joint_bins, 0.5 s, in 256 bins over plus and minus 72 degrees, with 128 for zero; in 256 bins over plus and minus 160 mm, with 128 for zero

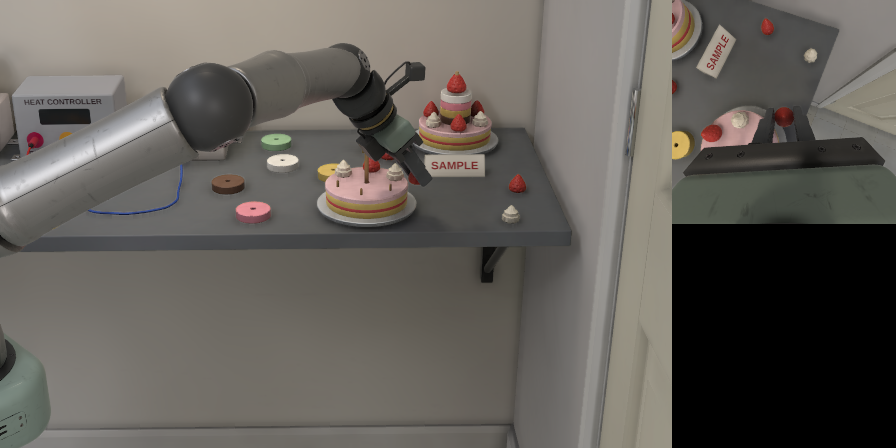R joints 45 62 70 79 93 -55 55, 761 -136 84, 54 -18 -82, -31 -95 1, 26. Torso joints 411. Camera -398 -1152 733, 63 65 -43, 72 -70 -1

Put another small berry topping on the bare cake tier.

139 113 136 165 125 131 149 58 128
